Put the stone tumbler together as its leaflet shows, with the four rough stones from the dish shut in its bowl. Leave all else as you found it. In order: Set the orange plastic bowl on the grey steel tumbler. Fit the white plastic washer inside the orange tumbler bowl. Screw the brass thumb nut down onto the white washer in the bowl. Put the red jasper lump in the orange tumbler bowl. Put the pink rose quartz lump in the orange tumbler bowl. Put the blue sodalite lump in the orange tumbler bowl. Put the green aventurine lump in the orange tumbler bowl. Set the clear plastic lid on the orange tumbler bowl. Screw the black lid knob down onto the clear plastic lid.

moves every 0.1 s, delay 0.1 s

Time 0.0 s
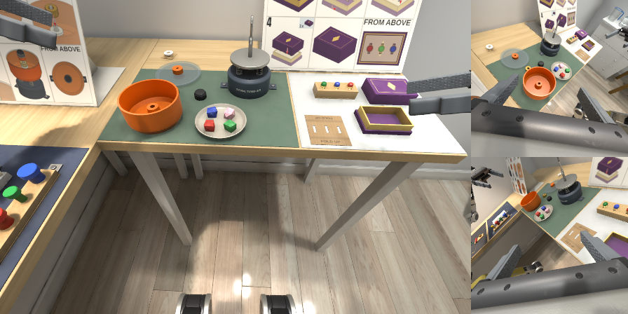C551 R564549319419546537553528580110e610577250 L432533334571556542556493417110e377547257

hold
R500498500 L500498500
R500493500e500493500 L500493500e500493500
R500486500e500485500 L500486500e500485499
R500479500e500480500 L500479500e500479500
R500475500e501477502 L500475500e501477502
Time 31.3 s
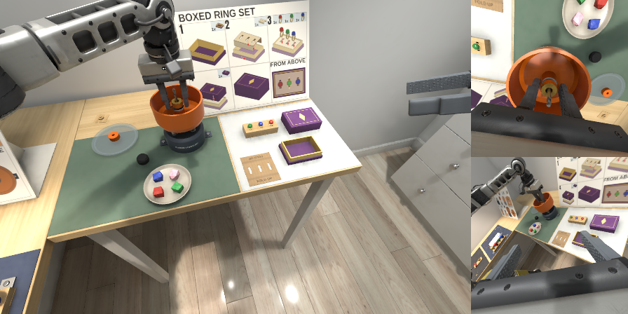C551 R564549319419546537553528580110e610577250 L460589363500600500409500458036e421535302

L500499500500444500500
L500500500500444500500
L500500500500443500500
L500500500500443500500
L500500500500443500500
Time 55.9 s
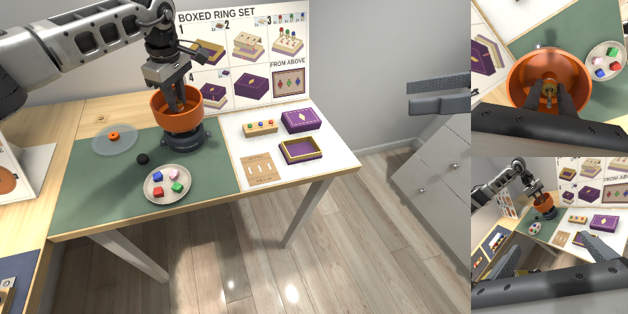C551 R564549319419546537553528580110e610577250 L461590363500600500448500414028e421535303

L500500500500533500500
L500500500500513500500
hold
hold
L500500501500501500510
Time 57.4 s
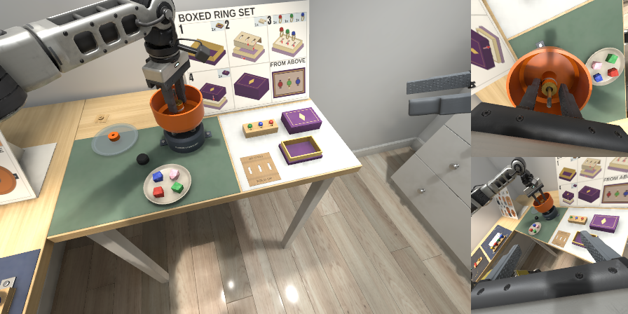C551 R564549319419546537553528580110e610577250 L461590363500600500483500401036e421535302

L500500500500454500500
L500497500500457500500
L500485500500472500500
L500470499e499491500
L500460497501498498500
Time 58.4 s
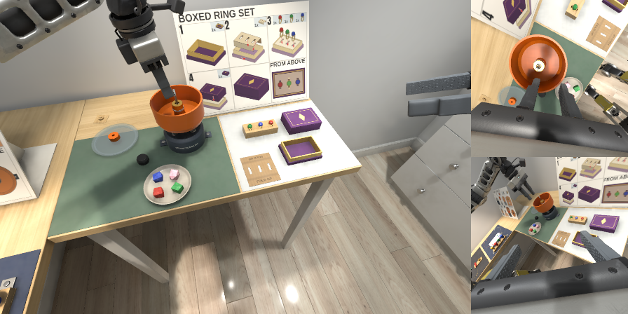C551 R564549319419546537553528580110e609577249 L459572351514599509548501412036e407533296

L492519454508491485500
L493524457509491485500
L493529460509492485500
L493533463510492485500
L494537468511492486500
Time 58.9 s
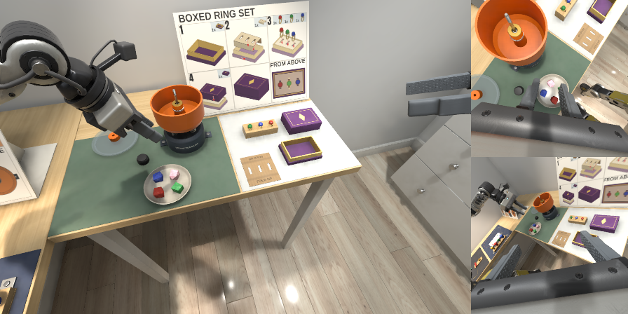C551 R564549319419546537553528580110e609577249 L455584329537588529562501421036e382542269

L495540472511491486500
L496540479511492487500
L497539484510493489500
L499530490508495492500
L500519495505497495500
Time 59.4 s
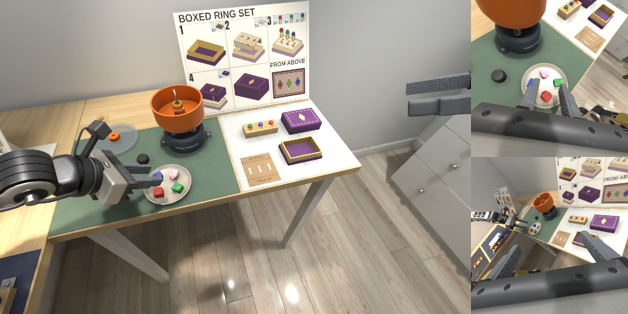C551 R564549319419546537553528580110e609577249 L453604316549571551573500431036e373542246

L500509499503498497500
hold
hold
hold
L499512500
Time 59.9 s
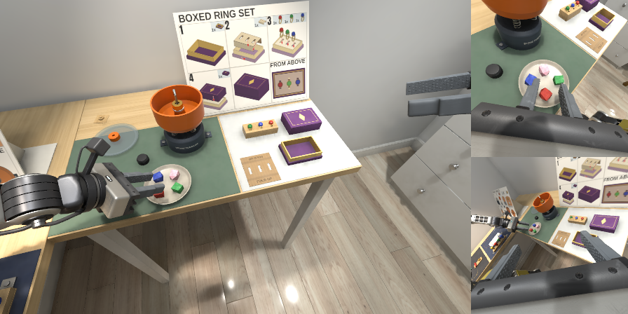C551 R564549319419546537553528580110e609577249 L453608316550567555574500433036e373544244

L499523500
L500525500
L500519500e503509504
L500511500
hold
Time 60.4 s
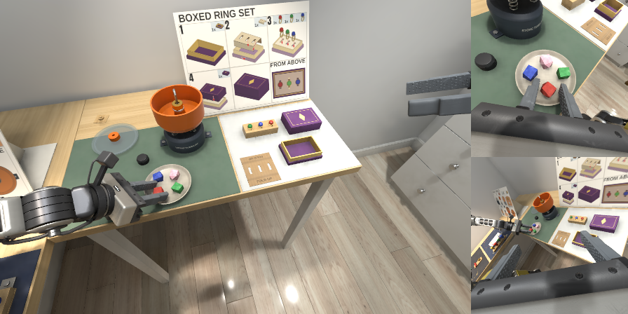C551 R564549319419546537553528580110e610577249 L453617316550567555574500433036e375549245

hold
hold
L500500500500500500464
hold
hold
hold
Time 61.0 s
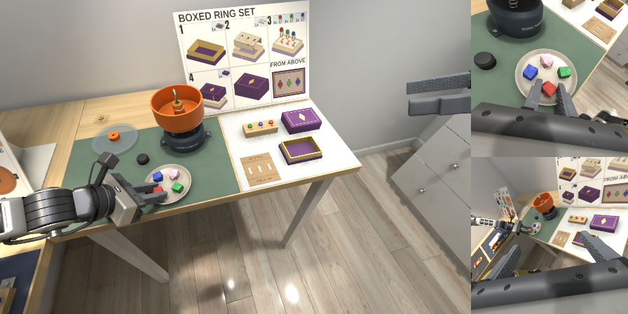C551 R564549319419546537553528580110e610577250 L453617316550567555574500433026e375549246

L500493500499500501500
L499480500498500502500
L500466503496499504500
L500457507493497507500
L502453513490497509500
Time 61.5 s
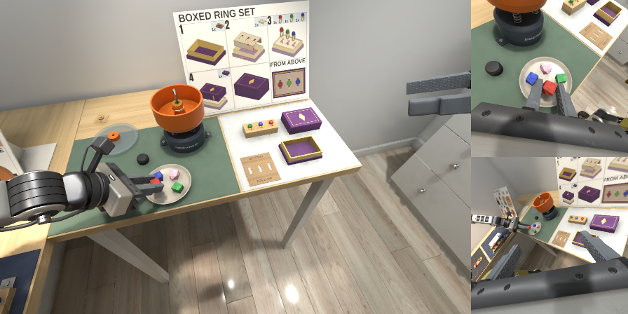C551 R564549319419546537553528580110e610577250 L453607317546571553575500434025e374544246

L504454519489497509500
L507457525488497509500
L508460530488497510500
L509463534488497510500e528497556
L509467537489496509500e533491555
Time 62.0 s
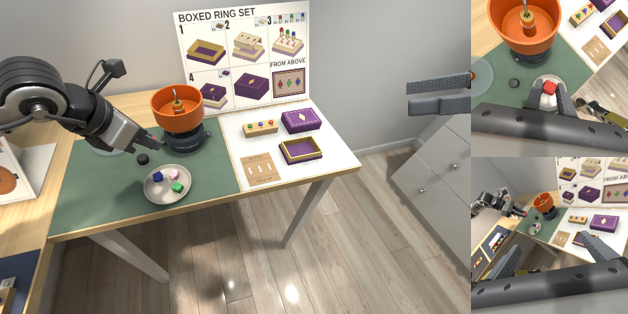C551 R564549319419546537553528580110e610577250 L456582331528589536579500439025e382543269

L510471540489496509500
L510474542488496509500
L511478543489497509500
L511482544489497509500
L511488543490497508500
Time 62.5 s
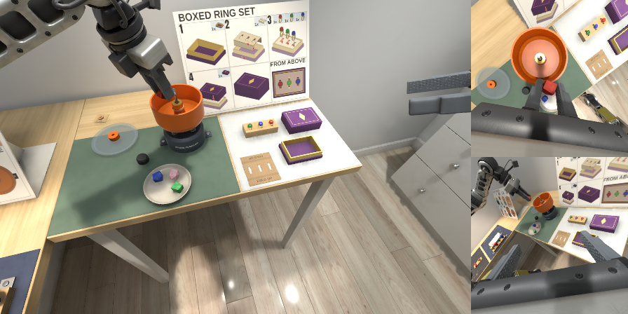C551 R564549319419546537553528580110e610577250 L461569351514597519582500443025e400536291

L510496538491497507500
L508502535493497506500
L506510529494497505500
L503524520494498505500
L501536512495498504500
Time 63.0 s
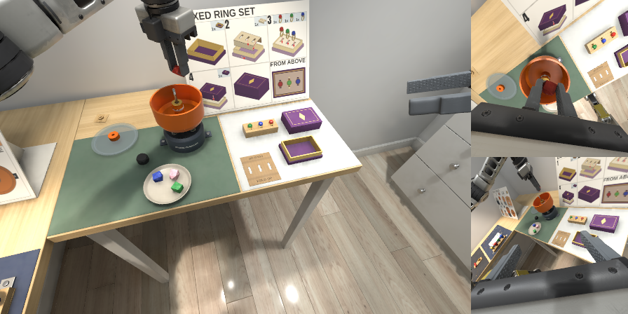C551 R564549319419546537553528580110e610577250 L465569369503600503585499447025e428528305

L499539506
L499537503
L499536501
L499534500
L500528500
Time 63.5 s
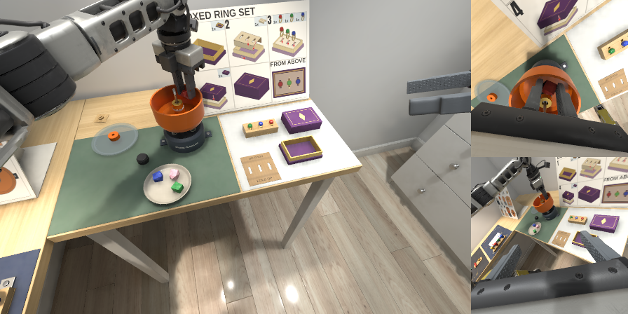C551 R564549319419546537553528580110e610577250 L466591371500600499586500448025e436536306

L499519500
L500509500
hold
hold
L500503500500500500510
L500503500500500500508
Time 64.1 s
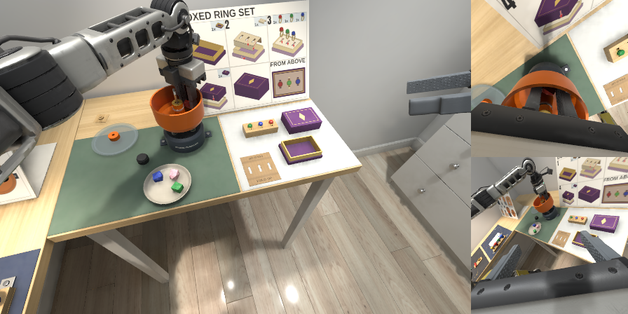C551 R564549319419546537553528580110e610577250 L466595371500600500586500448025e436539306

hold
hold
L500497500
L500486500
L499473500
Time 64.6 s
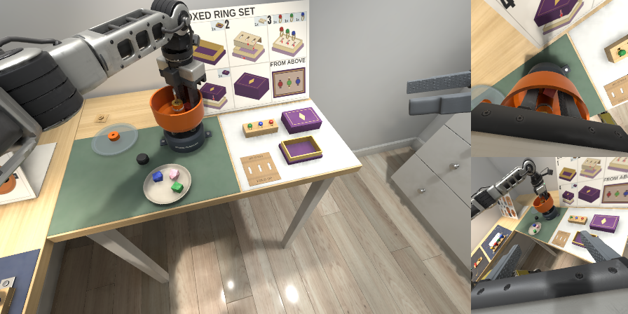C551 R564549319419546537553528580110e610577250 L466595371500600500586500448033e436538305

L500463500
L500459500
L500457498501498499500
L500457495502496499500
L498468486503493498500
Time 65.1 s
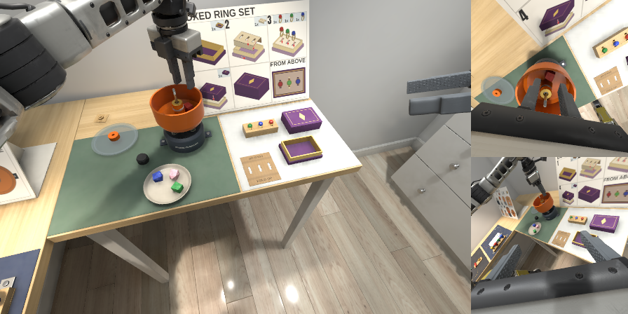C551 R564549319419546537553528580110e610577250 L465575371501600501587500450033e433528306

L496482476505491497500
L494493469506490497500
L493504463506489497500
L493515458507488497500
L493526458507486497500
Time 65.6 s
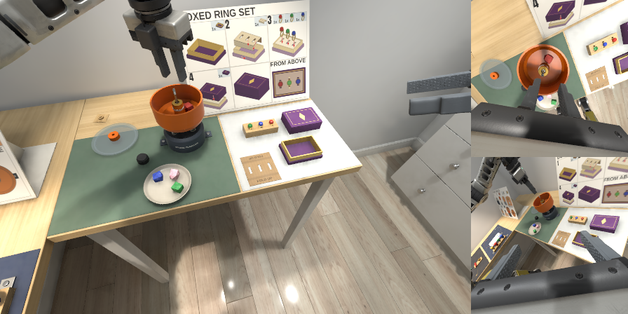C551 R564549319419546537553528580110e610577250 L463569356504599513594501466033e410533298

L493532460508486497500
L494537463508486497500
L494540467508486498500
L494543472508486499500
L495545476509486499500
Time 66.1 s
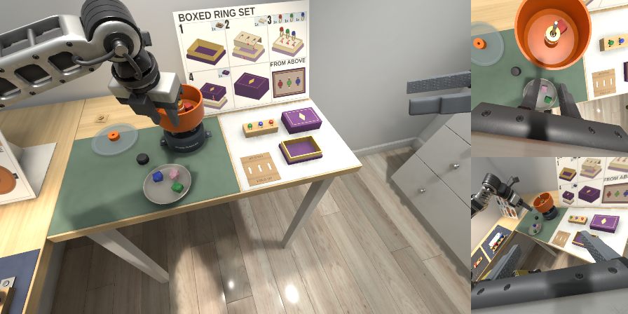C551 R564549319419546537553528580110e610577250 L460584338503596528599500488033e397542287

L496544482508487499500
L496541487507488500500
L497530492505492501500
L499519495503495500500
L500509498502498500500
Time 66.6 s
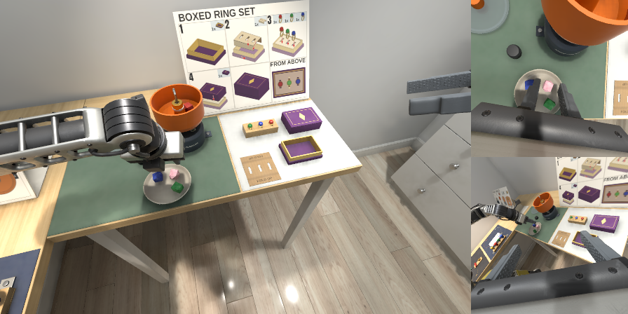C551 R564549319419546537553528580110e610577250 L458606329495591541599500511033e393554280

hold
L500500500500500500500
hold
L500501500
L501510501
L502521502
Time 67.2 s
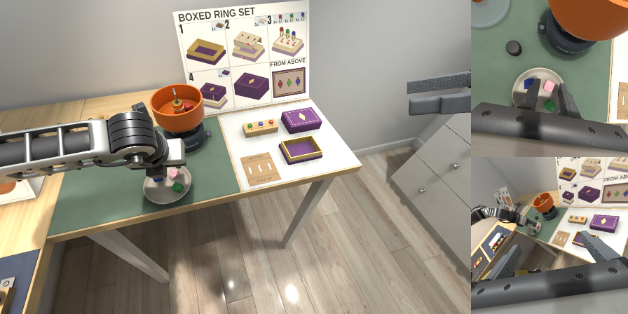C551 R564549319419546537553528580110e610577250 L458610328495591542599500512033e394555279

L502524502
L501520501
L500512500500501500500
hold
hold
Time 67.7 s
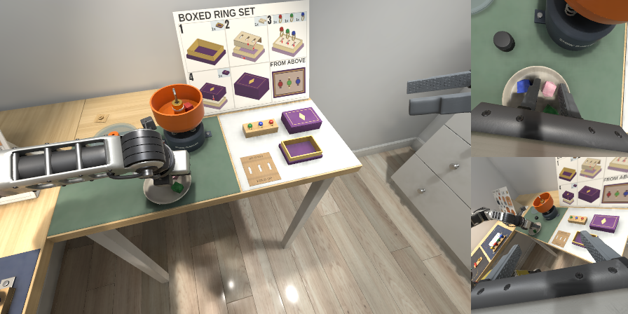C551 R564549319419546537553528580110e610577250 L459618329495591542599500511034e395558279

L500501500500500500467
hold
hold
hold
L499499500
L499488500499498500500
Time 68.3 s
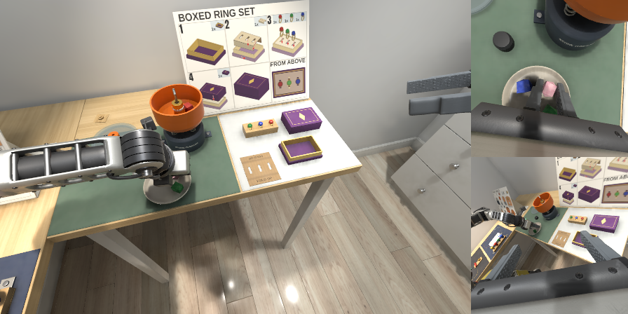C551 R564549319419546537553528580110e610577250 L459618329495591542599500511024e395558279

L499473500498495500500
L499460501496490500500
L499454503493486499500
L499451507491483498500
L498452510491482497500
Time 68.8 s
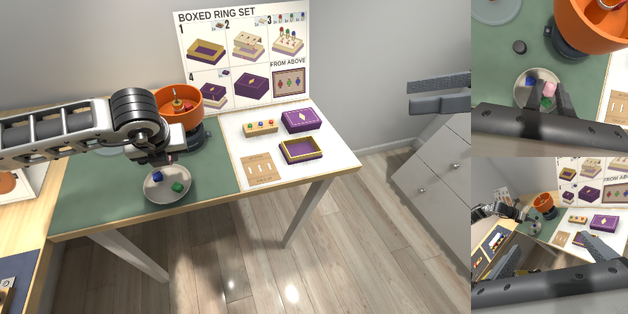C551 R564549319419546537553528580110e610577250 L458597330490594532595500531024e397552284

L497454515492482497500e512478518
L496456520493482497500e510467518
L496460526493482496500e510461517
L496465531493483496500e512463515
L495471537493483495500e519469516
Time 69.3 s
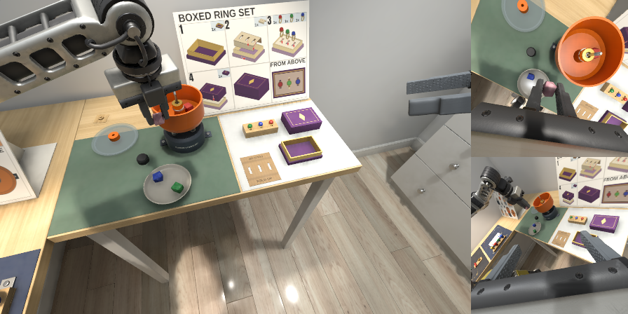C551 R564549319419546537553528580110e610577250 L456575342489598514580500560024e404535294

L494476542494482494500e524478516
L494485545495482494500
L494495545496483494500
L495511538496485495500
L496524528497487496500
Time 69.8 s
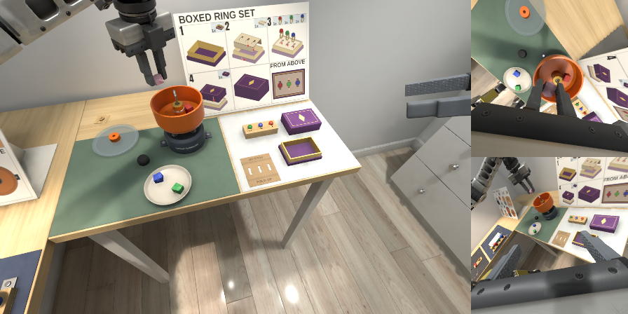C551 R564550319419546537553528580110e609578249 L453570362497600502560500580024e415529301

L497533516499492497500
L498537507
L499539501
L500538500
L500533500
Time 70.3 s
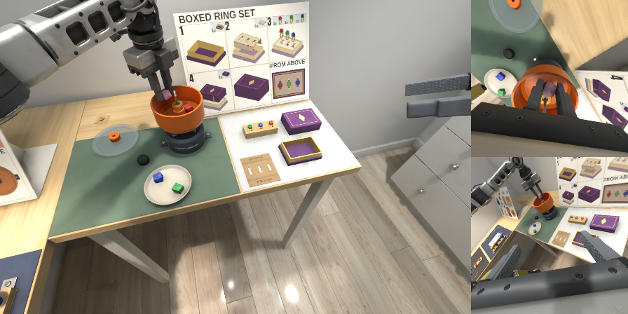C551 R564550319419546537553528580110e609578249 L452587368500600500552500586024e422536303

L500527500
L500517500
hold
hold
hold
L500500500500500500510
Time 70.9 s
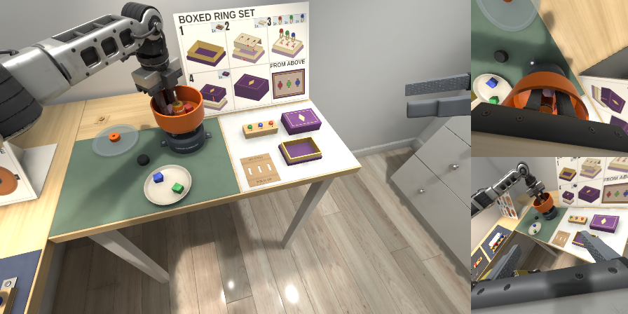C551 R564550319419546537553528580110e609578249 L452597368500600500552500586024e423541302

L500500500500500500508
hold
hold
L500495500
L500482500
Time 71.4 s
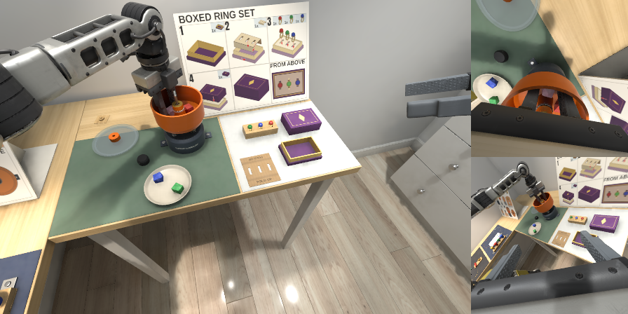C551 R564550319419546537553528580110e609578249 L452597368500600500552500586032e422541302

L500468500
L500460500
L499457499500500501500
L499456498501501503500
L499461491504502506500
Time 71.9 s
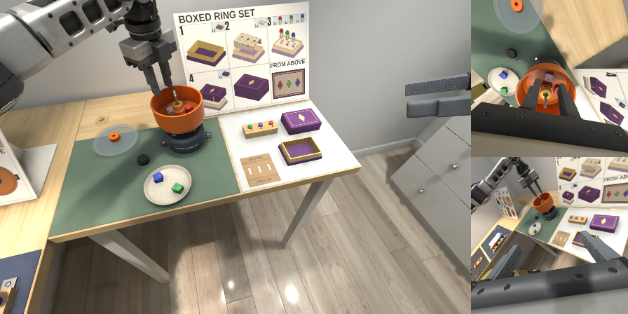C551 R564550319419546537553528580110e609578249 L452578368499600501552500586032e421533303

L497474478506504510500
L495488466507505512500
L494502460509505513500e467501485
L495516457510505513500e469500485
L495526459510506513500e476502486
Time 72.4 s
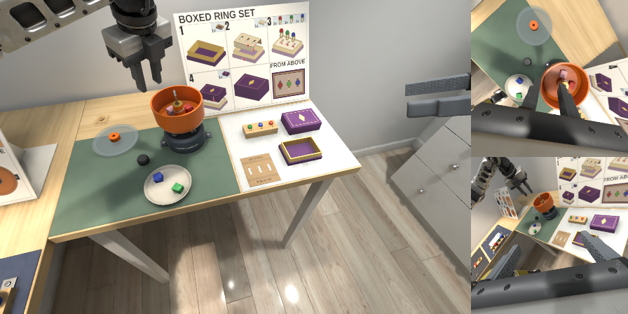C551 R564549319419546537553528580110e609577249 L450570353480597515558500581032e410529298

L495532462510506514500
L496536466510506514500
L496539469510506513500
L496542474511505512500
L497543478512505512500e508512504
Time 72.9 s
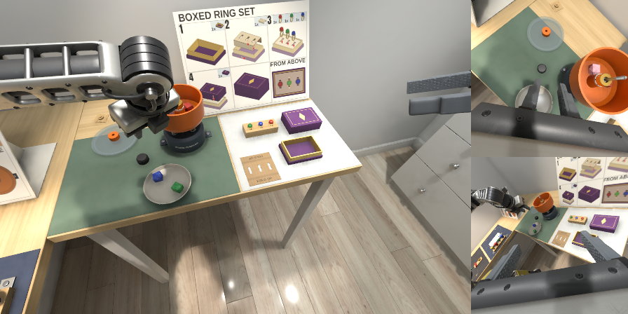C551 R564549319419546537553528580110e610577250 L448589333458582538568500574032e402535293

L499542483511506511500e515504509
L499538488510505510500e518508510
L499529493507503508500e515513507
L499518496504502505500e510510504
L500508498502501502500
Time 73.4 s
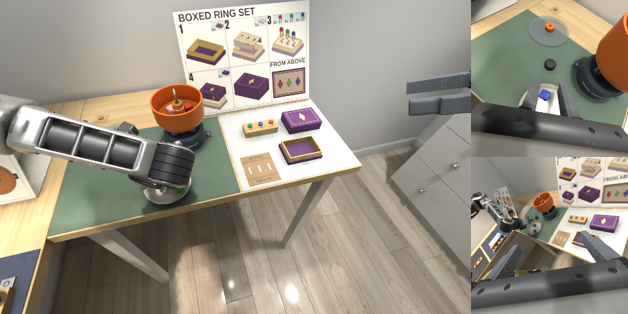C551 R564549319419546537553528580110e610577250 L447606327450568553573500569032e408539296

hold
hold
hold
L499512501500500500503
L499523501
L500525500
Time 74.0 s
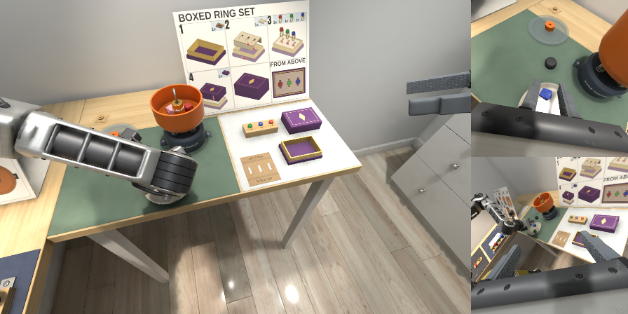C551 R564549319419546537553528580110e610577250 L447609327449567554573500568035e410541297

L500519500
L500511499
hold
hold
hold
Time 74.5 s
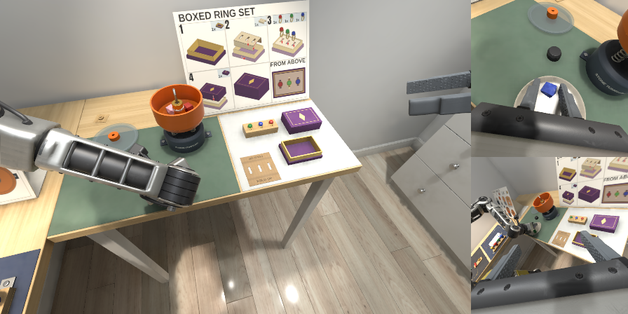C551 R564549319419546537553528580110e610577250 L447617327449567554573500568035e412546296

L500500500500500500465
hold
hold
hold
L500492500499500499500
L500479500497499498500
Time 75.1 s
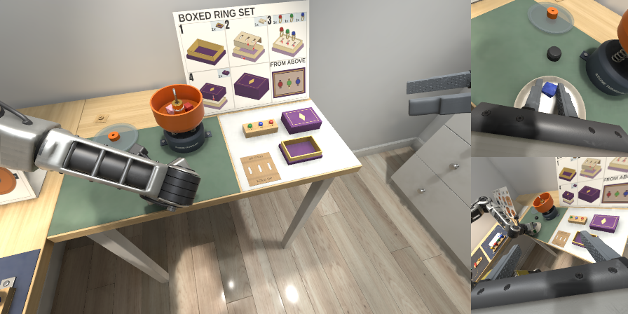C551 R564549319419546537553528580110e610577250 L447617327449567554573500568026e411546296

L501465501494498495500
L504456503490496490500e484470496
L507453507488494487500e483467495
L509453512487493487500
L512455518487493487500
